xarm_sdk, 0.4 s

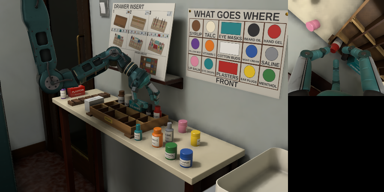R 491 -69 928, 46 -3 -89, -35 91 -21, 38, tips 0 -27 152, 24 14 152, -24 14 153. Base. Camera -54 -1131 1335, 41 86 -31, 90 -44 -1
arm.set_servo_cartesian([490.7, -69.3, 927.6, -166.4, 24.3, -153.6])
arm.set_gripper_position(219)
arm.move_thumb(0.0, -27.3, 152.3)
arm.move_index(23.9, 13.8, 152.1)
arm.move_middle(-23.6, 13.6, 152.6)
base.move(0.0, 0.0, 0.0)

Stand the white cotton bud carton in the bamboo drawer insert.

arm.set_servo_cartesian([485.0, -64.7, 929.2, -166.2, 23.6, -152.0])
arm.set_gripper_position(258)
arm.move_thumb(0.0, -33.3, 152.3)
arm.move_index(29.0, 16.8, 152.1)
arm.move_middle(-28.6, 16.6, 152.6)
base.move(-0.1, 0.0, 0.0)
